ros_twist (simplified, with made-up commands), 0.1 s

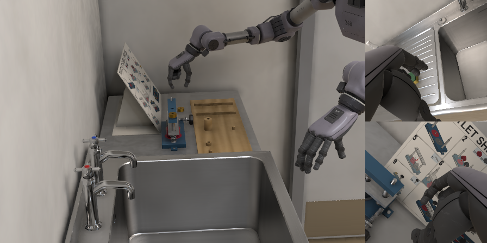R 487 -589 153, 2 -1 -100, 98 -19 2, 26, tips 15 18 124, 23 75 125, 5 43 74, -11 40 66, -27 37 59. L 520 425 293, 0 0 -100, -100 0 0, 96, tips 15 12 123, 26 -105 124, 5 -106 125, -16 -106 122, -40 -102 103. Base. Camera 1269 1410 923, -34 -85 -40, -92 38 -3

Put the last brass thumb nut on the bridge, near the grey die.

right_twist: {linear: {x: -0.101, y: -0.189, z: -0.077}, angular: {x: 0.01, y: 0.01, z: 0.05}}
right_gripper: {position: 0.027}
right_thumb: {thumb_x: 0.000, thumb_y: 0.000, thumb_z: 0.000}
right_index: {index_x: 0.000, index_y: 0.000, index_z: 0.000}
right_middle: {middle_x: 0.000, middle_y: 0.000, middle_z: 0.000}
right_ring: {ring_x: 0.000, ring_y: 0.000, ring_z: 0.000}
right_little: {little_x: 0.000, little_y: 0.000, little_z: 0.000}
left_twist: {linear: {x: 0.000, y: 0.000, z: 0.000}, angular: {x: 0.00, y: 0.00, z: 0.00}}
left_gripper: {position: 0.096}
left_thumb: {thumb_x: 0.000, thumb_y: 0.000, thumb_z: 0.000}
left_index: {index_x: 0.000, index_y: 0.000, index_z: 0.000}
left_middle: {middle_x: 0.000, middle_y: 0.000, middle_z: 0.000}
left_ring: {ring_x: 0.000, ring_y: 0.000, ring_z: 0.000}
left_little: {little_x: 0.000, little_y: 0.000, little_z: 0.000}
cmd_vel: {linear: {x: 0.000, y: 0.000}, angular: {z: 0.00}}
